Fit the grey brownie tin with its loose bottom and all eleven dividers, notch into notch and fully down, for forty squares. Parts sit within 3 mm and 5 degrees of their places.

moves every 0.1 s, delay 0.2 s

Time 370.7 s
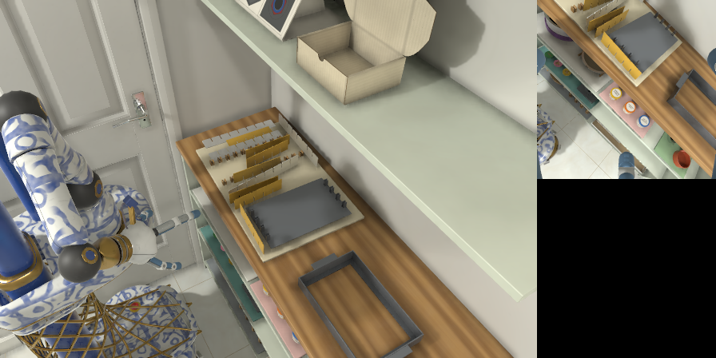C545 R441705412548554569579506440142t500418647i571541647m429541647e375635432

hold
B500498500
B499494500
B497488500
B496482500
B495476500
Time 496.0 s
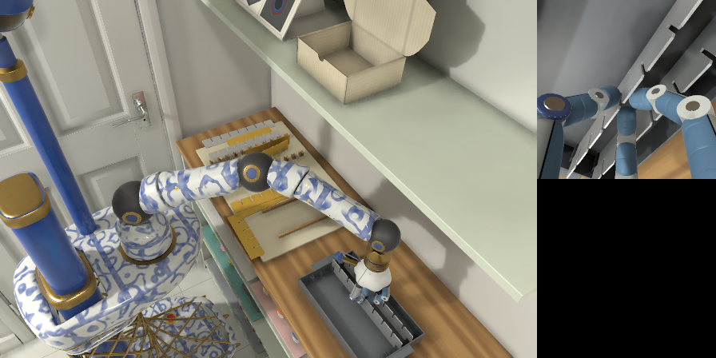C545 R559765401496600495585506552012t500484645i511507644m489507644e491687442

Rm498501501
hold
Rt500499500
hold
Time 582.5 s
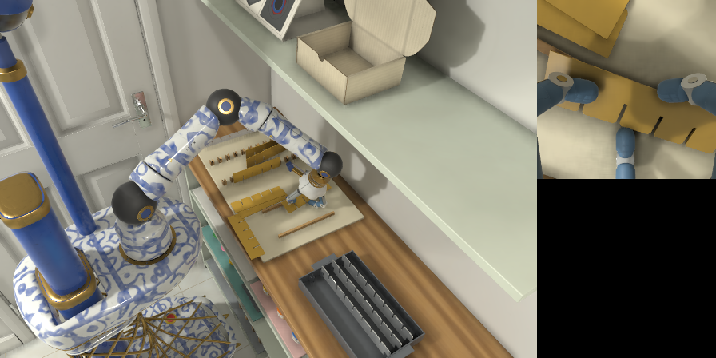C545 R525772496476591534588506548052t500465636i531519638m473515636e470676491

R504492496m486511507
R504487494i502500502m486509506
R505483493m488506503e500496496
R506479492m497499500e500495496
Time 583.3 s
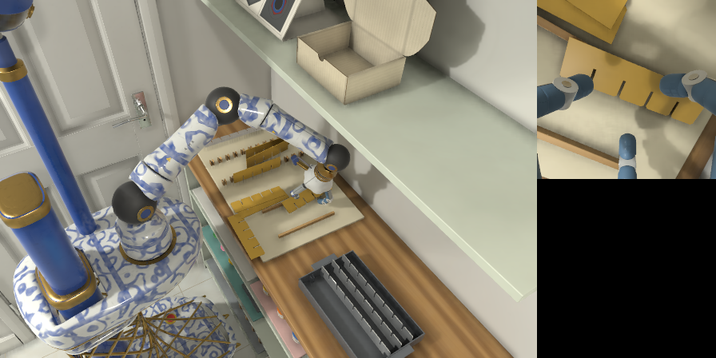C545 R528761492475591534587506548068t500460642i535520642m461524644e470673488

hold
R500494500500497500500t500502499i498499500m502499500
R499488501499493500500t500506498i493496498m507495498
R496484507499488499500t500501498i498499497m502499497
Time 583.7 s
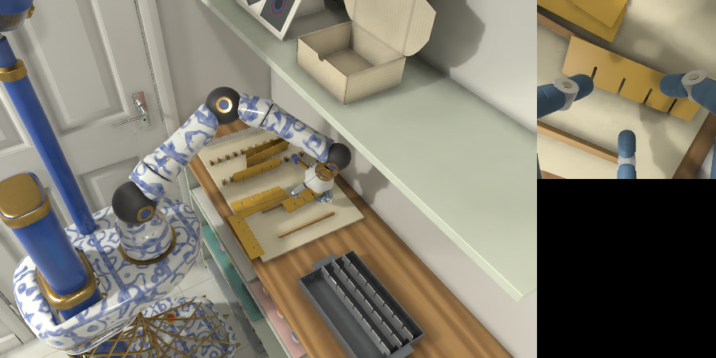C545 R528760492475591534587506548064t500460642i535520642m465520642e470672488

R493483514499484499500t500504499i495497499m505497499
R488487524498479499500t500508497i490494496m510494496
R483492531498475499500t500500501i500500499m500500499e488502516
R480497536498472499500t500502500i496498498m504498498e487505520
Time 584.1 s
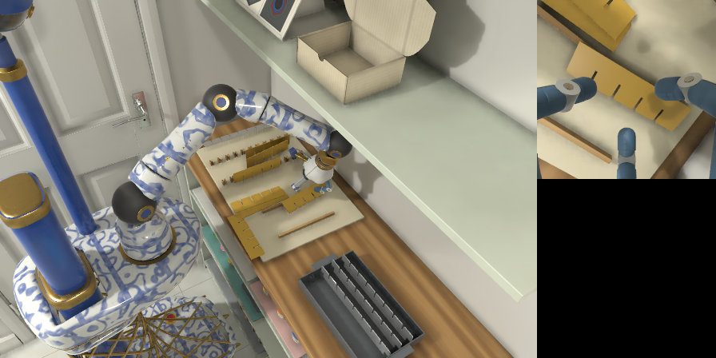C545 R526754495470591527577506564053t500465640i530517640m470517640e468670488

R479499537498471499500t500494500i508504501m492504501e486506520
R480500537498470498500m494503501
R480500536498470498500
R480500535498470498500t500499499
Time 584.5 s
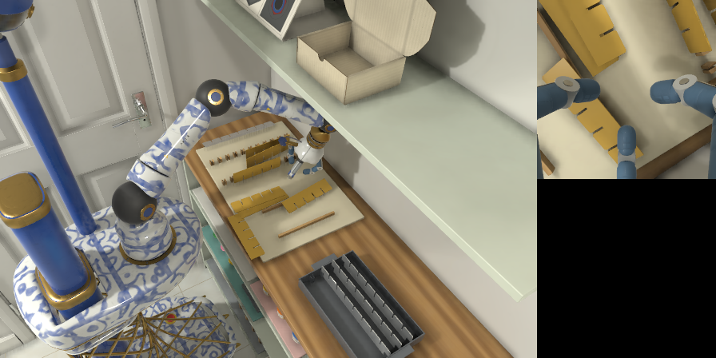C545 R518752509464593511546507589051t500465639i528516638m472516638e463672495

R480500534499470498500
R481500533499470497500
R481500532499470497500t500499501
R481500532500470497500e481506517
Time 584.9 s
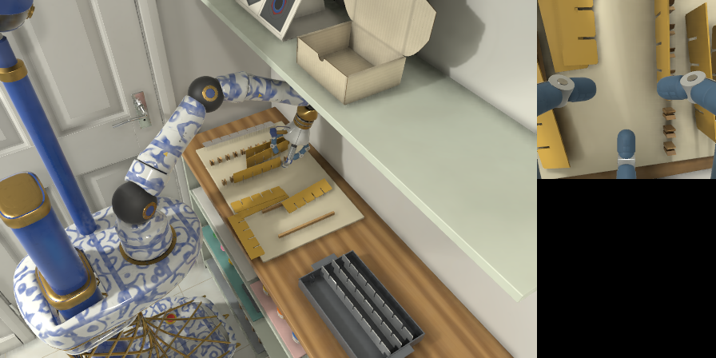C545 R510752523466594493504508600058t500463638i533518639m468519639e457674502

R481500532500470497500
R480500532500470497500
R481499531501470497500
R481499531501470497500
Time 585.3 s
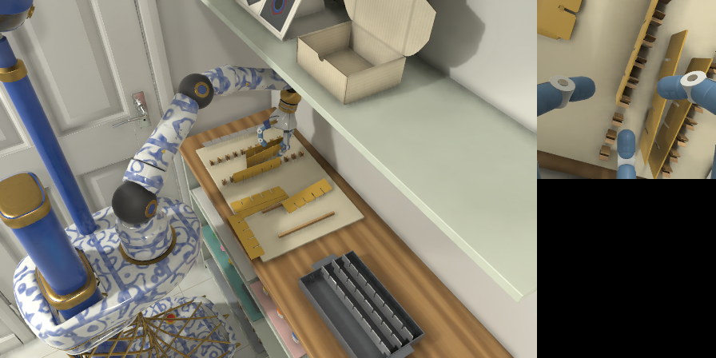C545 R503753536476595480462510592059t500462639i533518639m468519639e449676509

R481499531501470497500
R480500532502470498500
R480500531502470498500
R480500531502470497500e479502509
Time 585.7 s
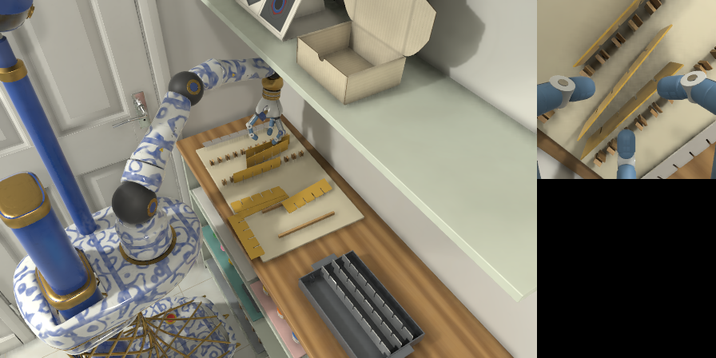C545 R496752549490596473427511567059t500462639i533518639m468519639e442677513

R480500532502470497500e479503509
R480500533503470498500e482503507
R480500532503470499500
R479499533503470499500
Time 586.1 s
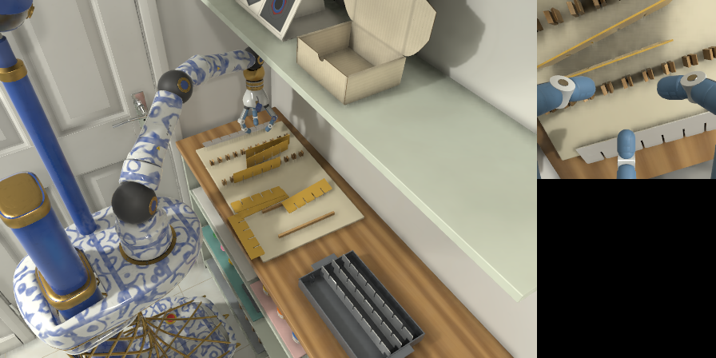C545 R488752562504597474405512530059t500462639i533518639m468519639e434678517

R479500534503471499500
R480506532503472499500
R483513527503474499500
R489519517503478499500
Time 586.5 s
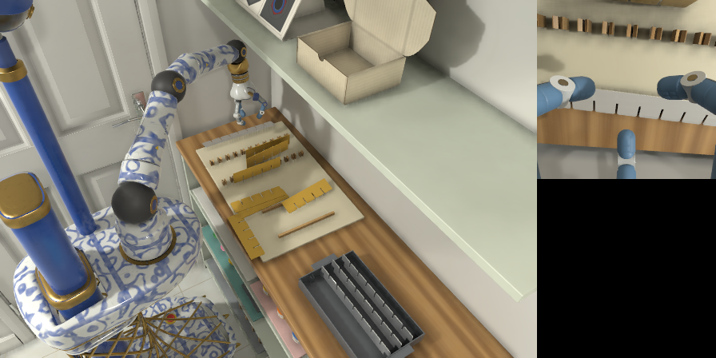C545 R480753577514597482401512489059t500462639i533518639m468519639e429680519

R495523508502482500500
R498520502502487500500
R499515500501491500500
R500507500501495500500
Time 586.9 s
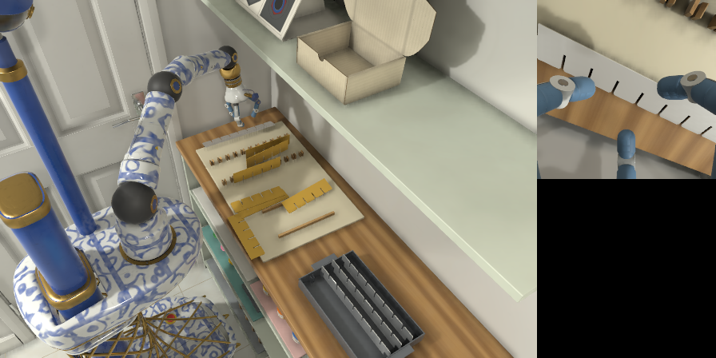C545 R476761583519598490409513460059t500462639i533518639m468519639e426681520

hold
hold
hold
hold
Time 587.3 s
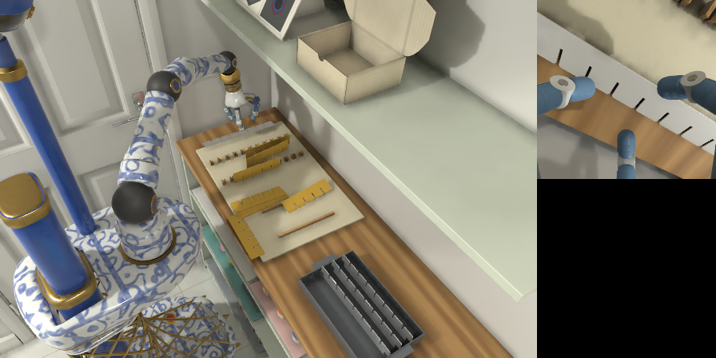C545 R476764583519598492412514454059t500462639i533518639m468519639e425680520

R501509500499501499500
R501518500498501499500e498514507
R501521500e498515507
R500518499
R501514499
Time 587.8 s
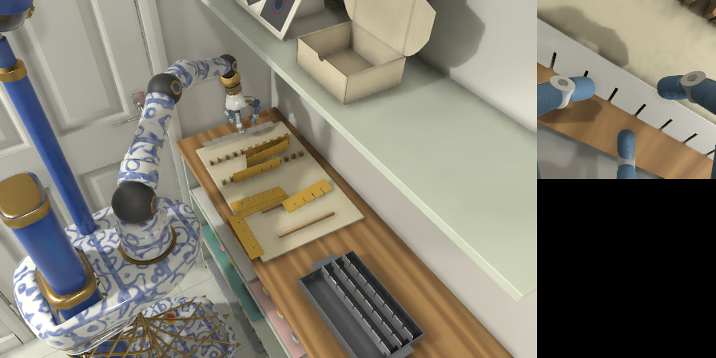C545 R476769583520597490412513455059t500462639i533518639m468519639e425683521

R500511500
R500508500
R500505499
R500504500
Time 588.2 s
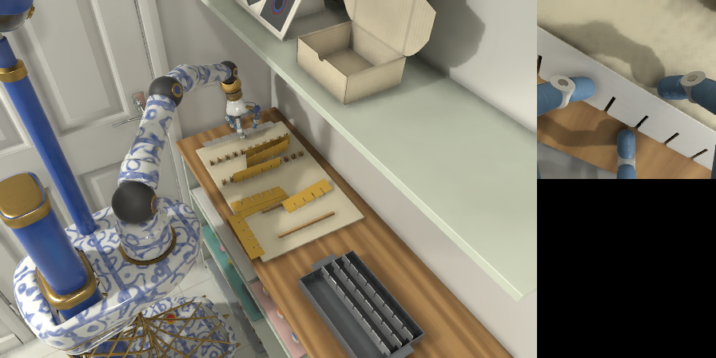C545 R476774583520597490412513455059t500462639i533518639m468519639e425686523

R501505500i500501501
hold
Ri499502502
hold
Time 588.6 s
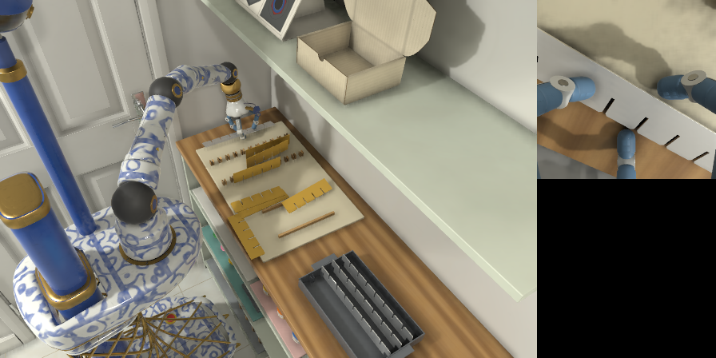C545 R476775583520597490412514455059t500462639i533518638m468518639e425687523

Rm499501501
Rt500502498i497500498m502499497
R500504500t500503499i497499500m502499500
Rt500505499i494497499m505497499
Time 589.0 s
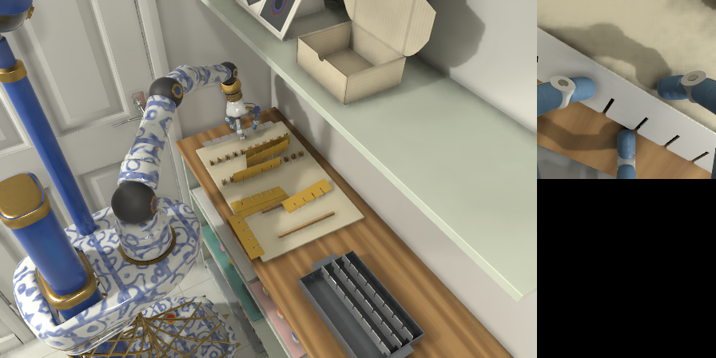C545 R476775583520597490412513455059t500462639i533518638m468518639e425687523

Rt500505499i493497499m506497499
R501504500
hold
R501505500t500501499i494498498m503498498
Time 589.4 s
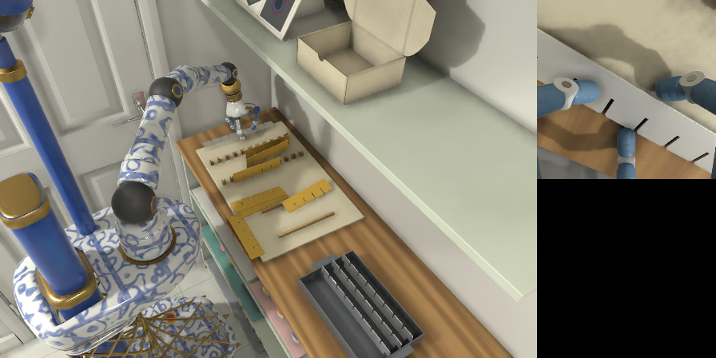C545 R476775583520597490412514455051t500467637i531517637m471516638e425687523

hold
hold
Rt500502499i495499499m504498498
hold
Ri495499498m504498497
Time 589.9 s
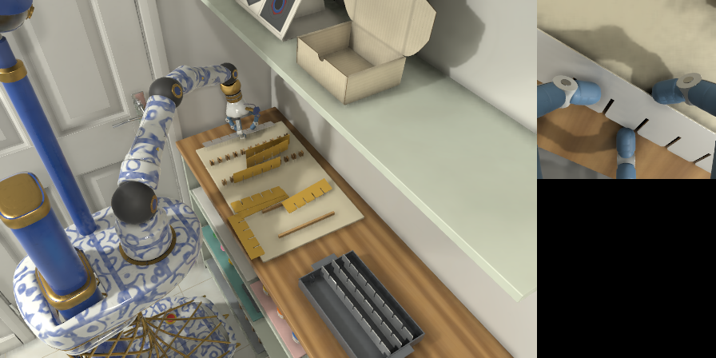C545 R476776583520597490412514455049t500468636i529515635m472515636e425687523

Rt500501499
Rt500501499i495499498
R501501500t500501499m504498497
R501499501t500501499i495498498m505498497
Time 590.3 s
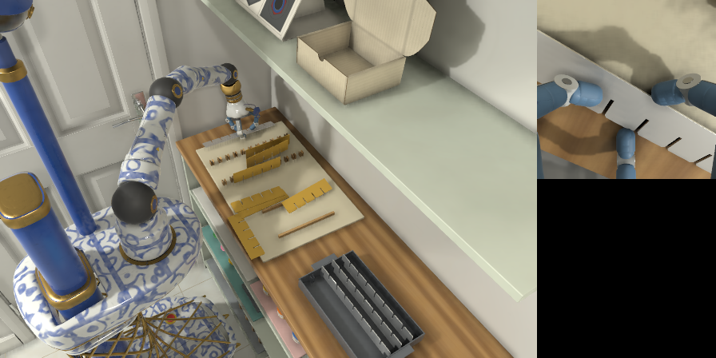C545 R476776583520597490412513455047t500470634i528515633m472515635e425688523

R501497501
R500496500t500501499i495498498m505499497
R500496499
R500496500i495499498
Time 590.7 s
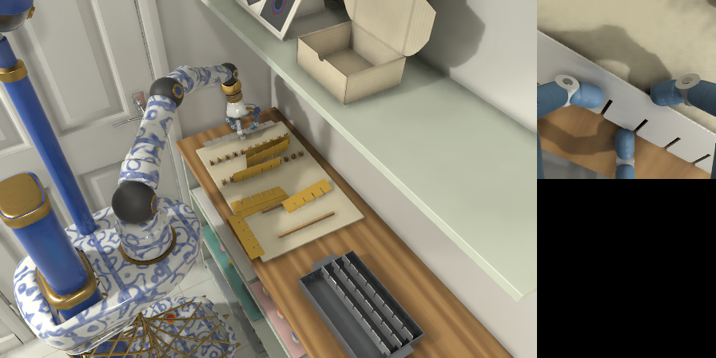C545 R476776583520597490412513455045t500471633i528514633m472514634e425687523

R500495500
R500494500
R500494499
R500493500
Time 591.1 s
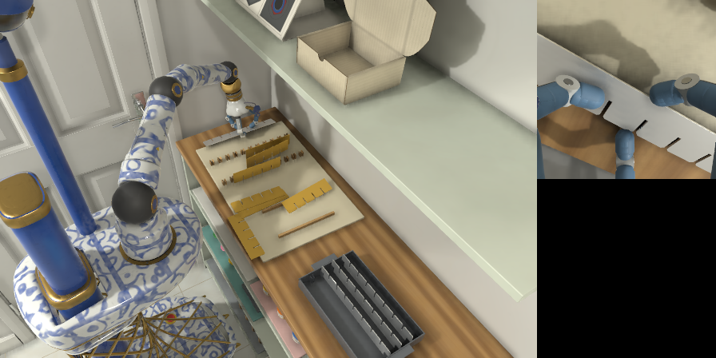C545 R476774583520597490412514455045t500471632i527514632m471515634e425686523

R500491500
R500489500
R500492499
hold
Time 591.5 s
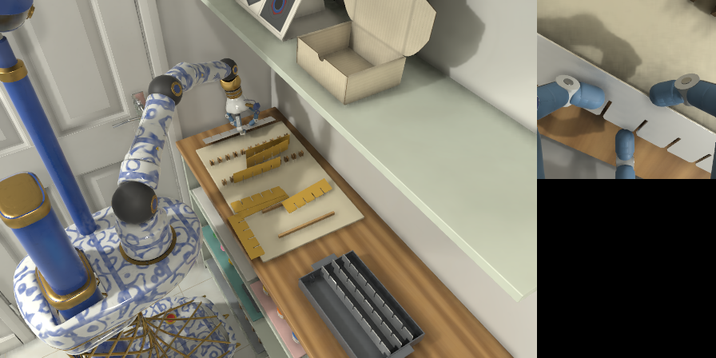C545 R476771583520597490412514455045t500471632i527514632m471515634e425685522

hold
hold
R500494500
R500487500
R500479500
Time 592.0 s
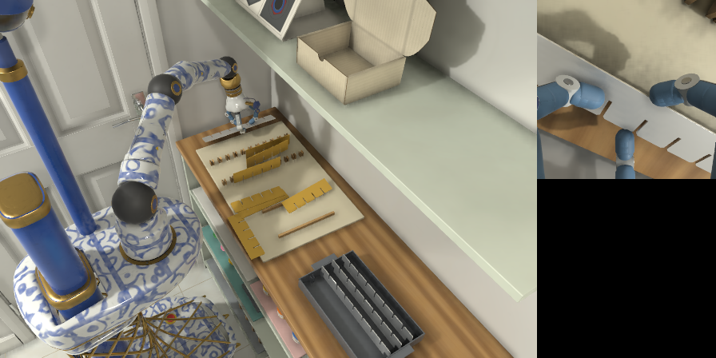C545 R476769583520597490412514455045t500471632i527514632m471515634e425684522

R501475499
R503471493
R507472483
R512481470e494471485
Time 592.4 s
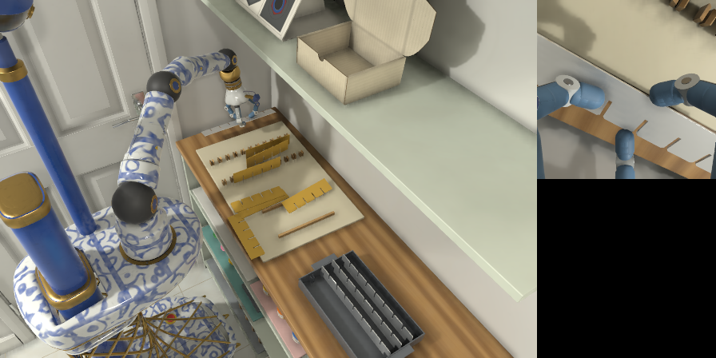C545 R477761583520597490412514455045t500471632i527514632m471515634e425681520

R517492460
R519498454499501500500
R519499454499503500500
R517499460500509500500
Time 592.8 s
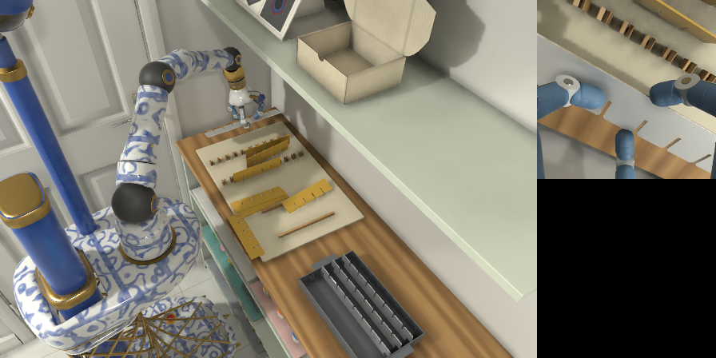C545 R481754572520598491412514455045t500471632i527514632m471515634e423669514

R514499468501516500500
R512500473502519501500e501494495
R511500474502520501500
R511500475502520501500
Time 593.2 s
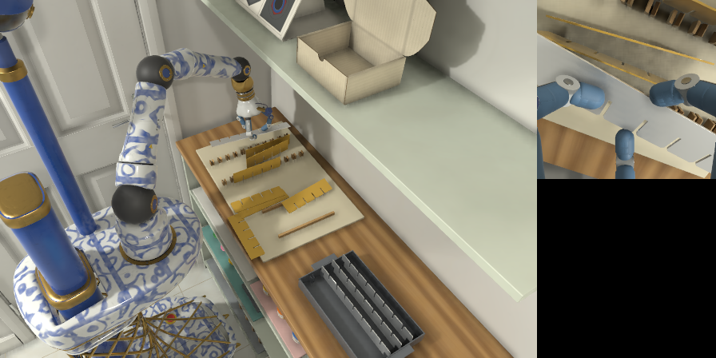C545 R488754554518598489406514470045t500471632i527514632m471515634e425661507

R511499475502520501500
R510499477502520501500
R510499477502520500500
R510500477502519500500
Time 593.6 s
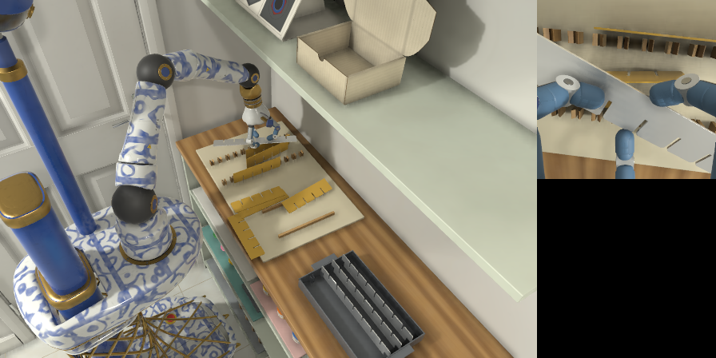C545 R493754544513598488401513498045t500471632i527514632m471515634e426658505

R510500478502519500500
R510499478502520500500
R509499478502520500500e501499498
R509499478502519499500
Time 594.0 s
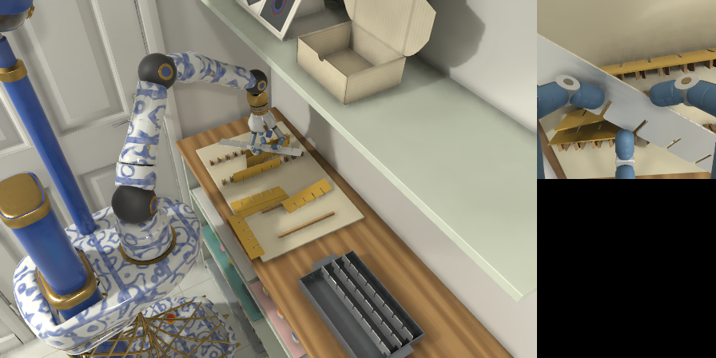C545 R496754534510599488404513526045t500471632i527514632m471515634e428657503

R509500479502519499500
R510500480502520499500
R509500479501520499500
R508499480501519499500
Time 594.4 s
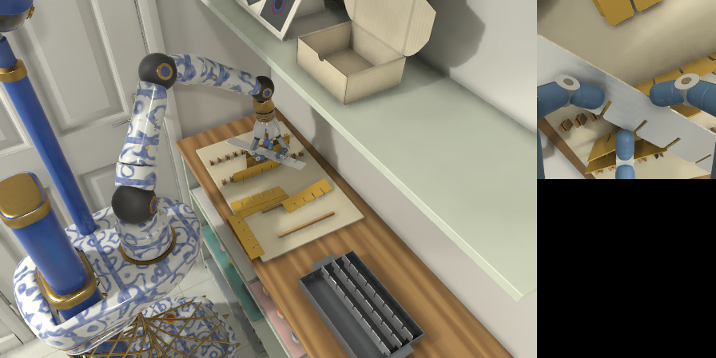C545 R500754525508599489416513552045t500471632i527514632m471515634e429656501

R508499480502519499500
R509500479502520499500
R509500479502520498500e502501501
R508499480501520498500
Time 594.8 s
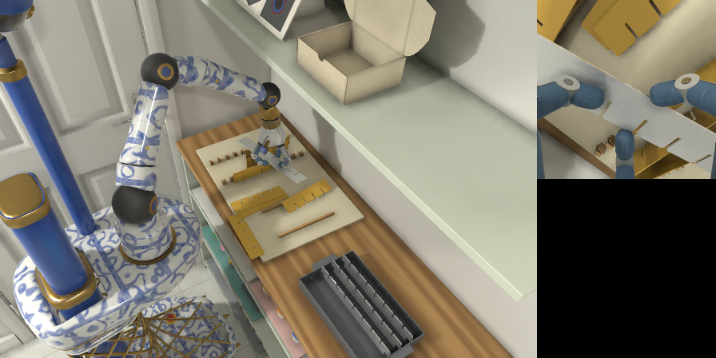C545 R503754517507599489434513574045t500471632i527514632m471515634e430655500

R508499481501519498500
R509500479501519498500
R509500479501519498500
R509499480501520498500
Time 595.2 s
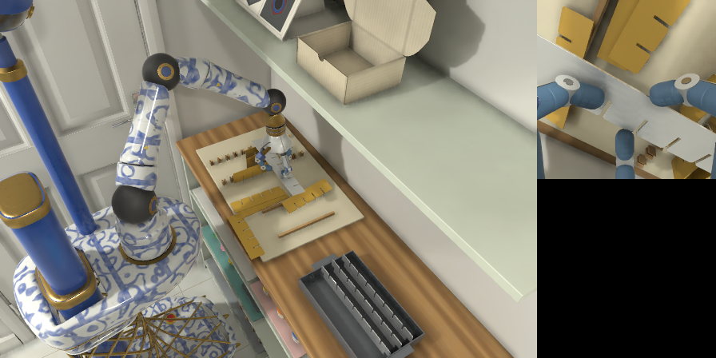C545 R507754509506599489458513590045t500471632i527514632m471515634e431655500

R508500480501520498500
R509500480500520498500e503505504
R509500480500519498500e503506505
R509499480500519497500
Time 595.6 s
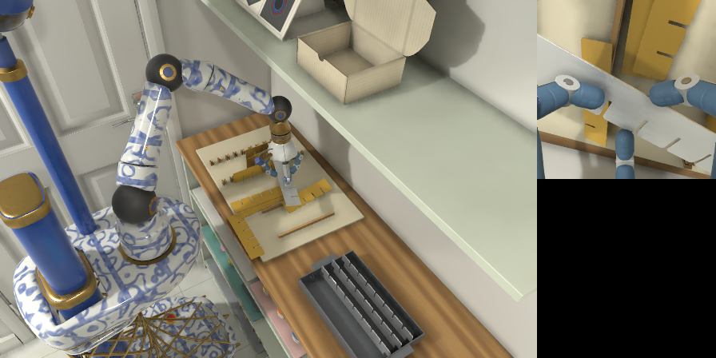C545 R510754500506599489486512598045t500471632i527514632m471515634e433655500

R508499479500519497500
R508500479500520498500
R509500479500520498500
R509500479499520498500
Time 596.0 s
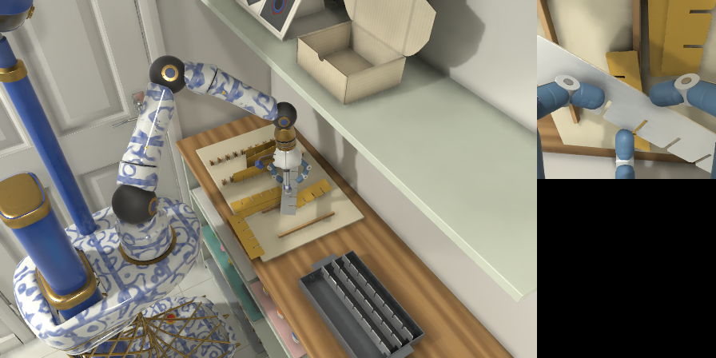C545 R514754492507599487514512598045t500471632i527514632m471515634e435657501

R509499478499519498500e508508505
R510499478499519497500e509509505
R510500478499519497500e510509503
R509500478499520498500e512509502
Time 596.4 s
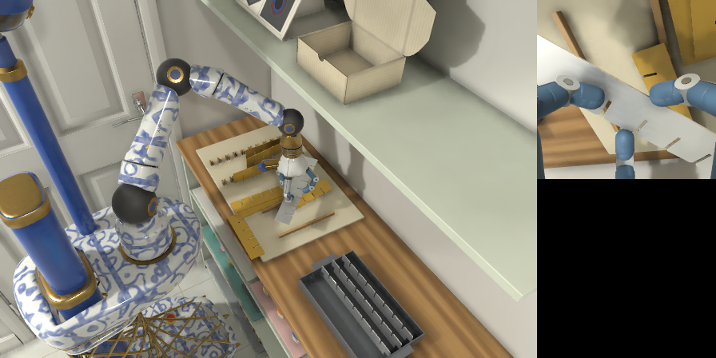C545 R517754483505599484541512590045t500471632i527514632m471515634e439660502

R510501477499520498500e514511502
R509507480499520498500e515513504
R507514483499519498500e515516505
R505519489498518498500
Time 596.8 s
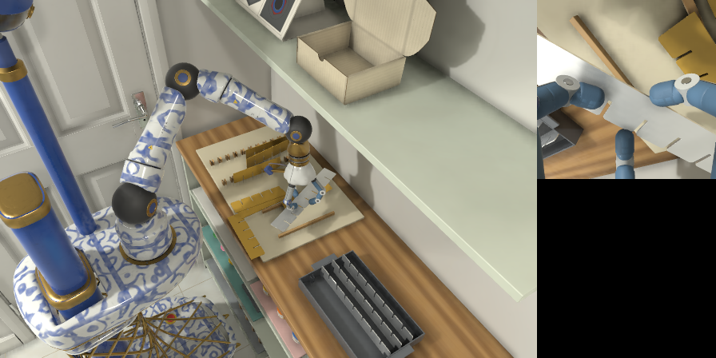C545 R521754474504598481566512574045t500471632i527514632m471515634e444664503

R502522495498516498500
R501521498499515499500
R500518499499513499500
R500515500499510499500
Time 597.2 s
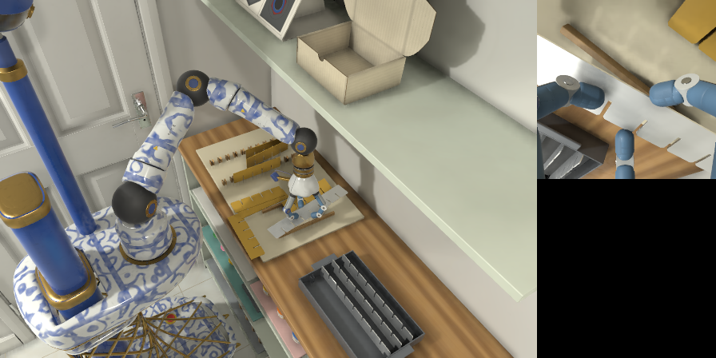C545 R523763470501598478583512555045t500471632i527514632m471515634e449671506

R499513501498507499500
R499511501493504496500
R499510502488501493500e482524523
R498508504487500492500
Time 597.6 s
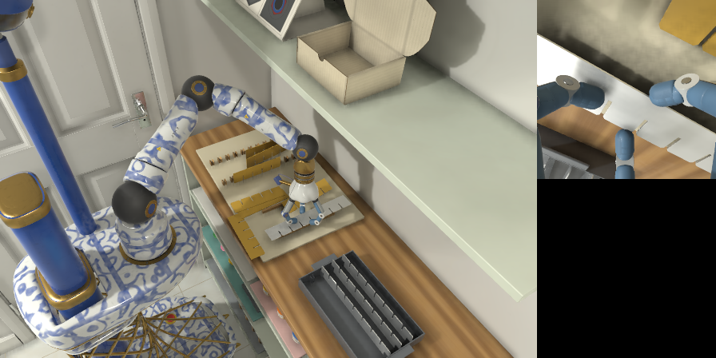C545 R523769469499597475589512543045t500471632i527514632m471515634e451677508

R499506503488500493500
R499505501491500495500
R499504501493500497500
R499504500
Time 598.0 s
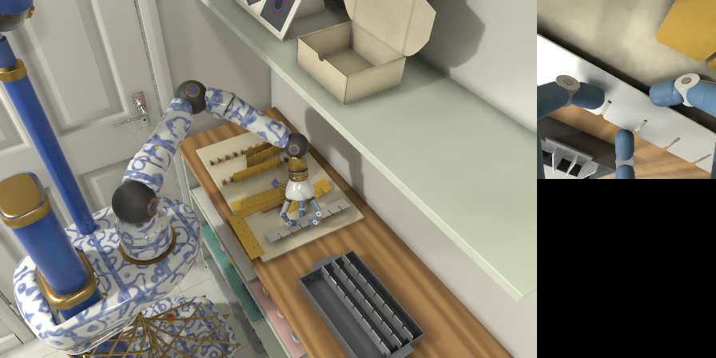C545 R523772470509591458591510541045t500471632i527514632m471515634e444686517

R500505500
R500505499i498500500
Rt500498500i500502501m504500498
Rt500497501i502503502m502501499
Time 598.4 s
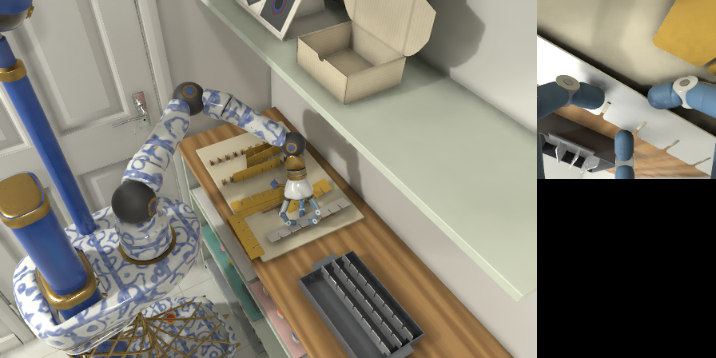C545 R523772470511589456591509540044t500471632i525513631m470515634e442689519

Rt500496502i503504504m501502500
R500504499t500495502i505505505m501502501
R500503500t500495503i507506507m500503503
R500502501t500496503i508507507m499503503
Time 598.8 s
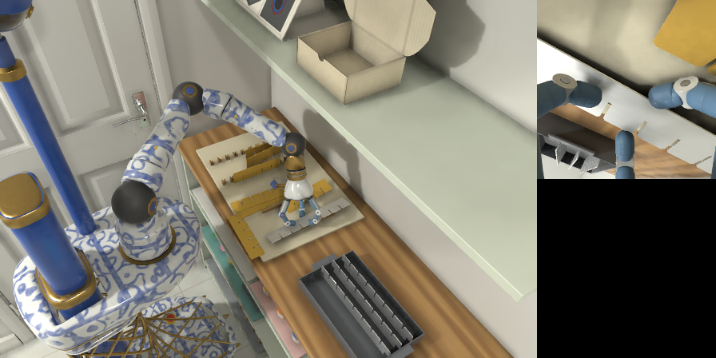C545 R523772470511589456591509541048t500468633i526514632m470516634e442689519

R500502501t500499502i509507507m499502503
Ri510508506m499500501
Ri511508506m500499500
Ri513509506
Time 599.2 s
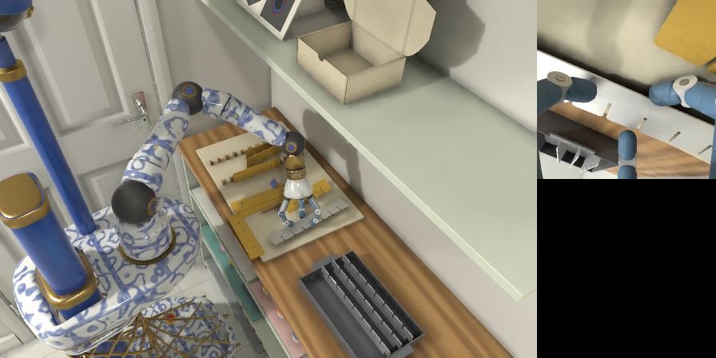C545 R522771471511589456591509541052t500464636i526515636m469519638e442688519

Ri514510506
Rt500498503i516511507m499500502
R500503501t500498502i518512507
R500501502i519513507
R500498504t500498503i523515508m498501503
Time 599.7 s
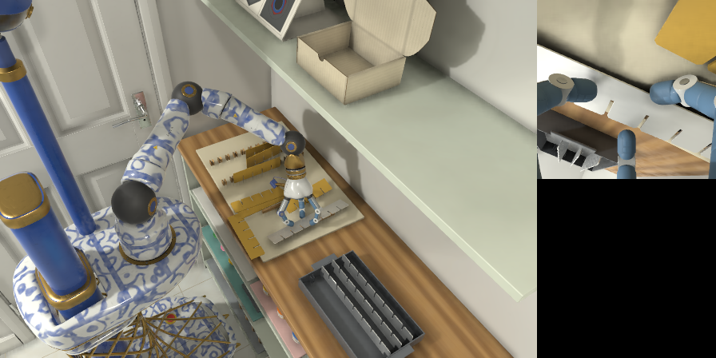C545 R522771470511589455591510541053t500464638i527515637m468519638e441689519

R500494507i524515507
R499489509i523514505
R498485511i521512502
R497481512
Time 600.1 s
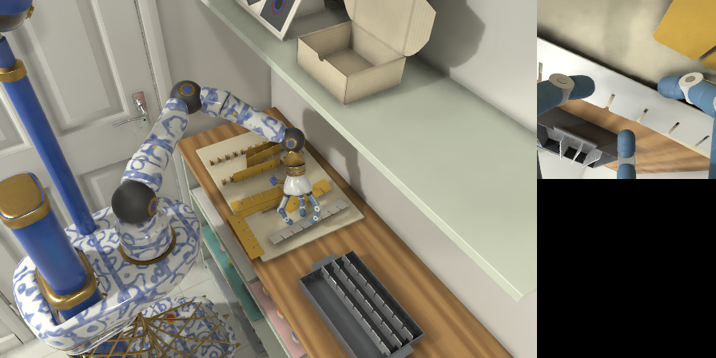C545 R522768472510589455591510540063t500461641i534522644m466520642e440688519

R497479511t500499500i498498499e491495501
R499486506i487491497
R500495503i485490497
Ri489493497
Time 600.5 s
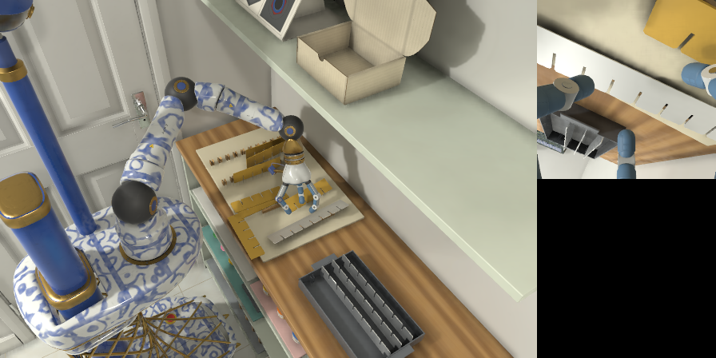C545 R521761476511589455591510540074t500461642i549529645m466520642e437685519

hold
R500499500
R500494500i499499500
R500488500
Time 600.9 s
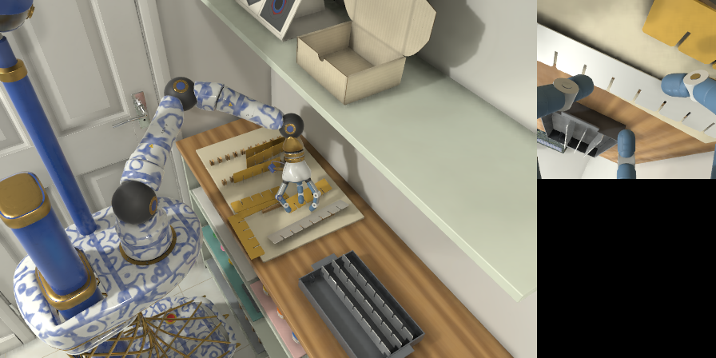C545 R521760477510588455591510540064t500460642i535521642m466520642e437685519

R500485500
R500486500
R500491499
hold
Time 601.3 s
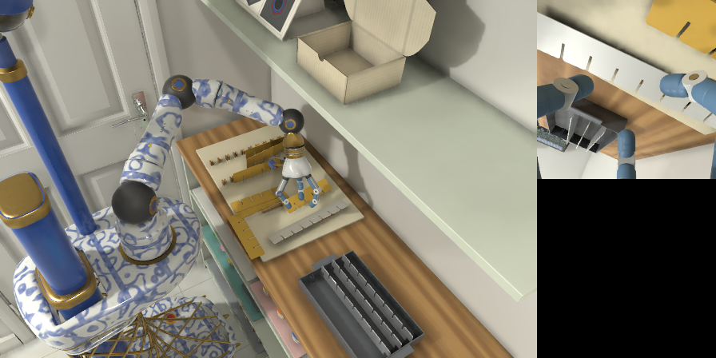C545 R521755477510589455591510540064t500461641i535520642m466520642e436683518

hold
R500500500
hold
Rt500494503i505503503m495503503
Rt500480507i516509506m483510506
Rt500469507i528516506m472516506
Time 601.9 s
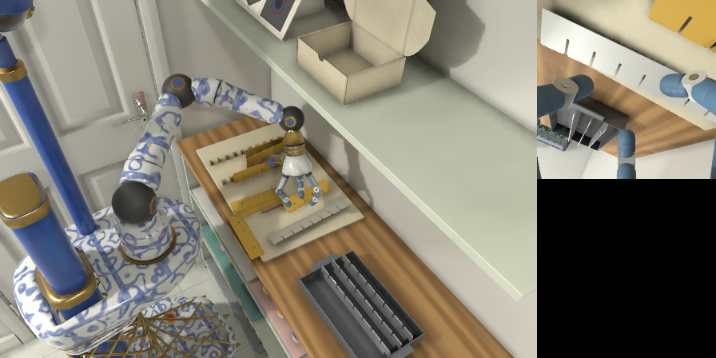C545 R521754477510588455591510540064t500461641i535520642m466520642e436682518

Rt500468502i529516502m471517502
Ri521512499m479512499
Rt500487498m489506498
hold
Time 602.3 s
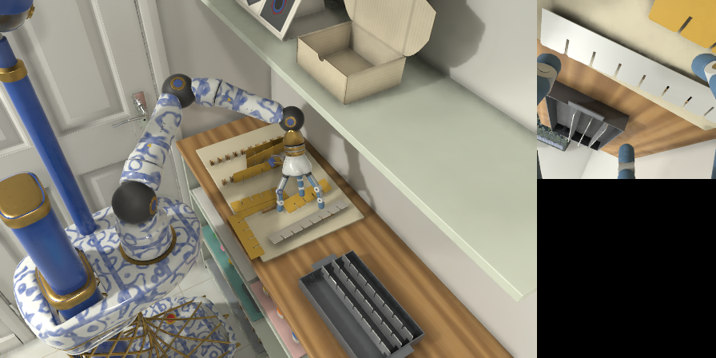C545 R521754477510588455591510540132t500426648i564537648m436537648e436682518

Rt500496499
Rt500500499
R500500500500499500500t500504500i498499500m503499500
R500500499501498501500t500509500i493496500m507496500
